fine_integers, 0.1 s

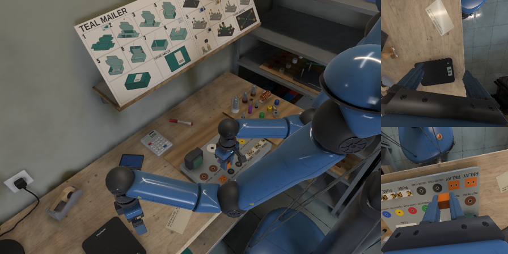R 405 86 938, 0 -1 -100, 17 99 -1, 26. L 501 495 1046, 0 0 -100, -86 50 0, 94. Base. Camera 85 670 1880, 44 -52 -73, -80 -59 -7
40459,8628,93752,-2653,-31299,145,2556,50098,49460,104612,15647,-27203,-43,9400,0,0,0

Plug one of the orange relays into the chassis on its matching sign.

40797,13784,93005,-2660,-31304,21,40,50089,49457,104607,15645,-27200,-31,9400,-6,3,1
